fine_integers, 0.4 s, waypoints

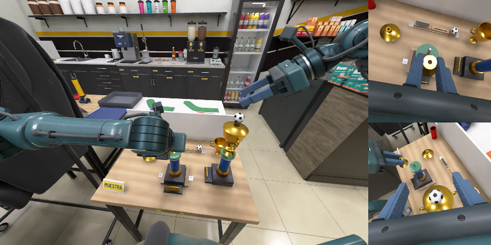R 416 -246 417, 42 64 -64, 84 -54 0, 74. L 418 -21 259, 63 -18 -75, -27 -96 0, 20. Base. Camera 116 -15 559, 81 -14 -57, -17 -99 0
41627,-24632,41734,-22235,-12075,-10385,7385,41825,-2137,25910,28298,-3976,10605,2044,0,0,0

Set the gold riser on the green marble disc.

41653,-24625,41713,-22249,-12051,-10386,7385,44970,-3043,25249,28300,-3973,10606,1044,-15,31,0
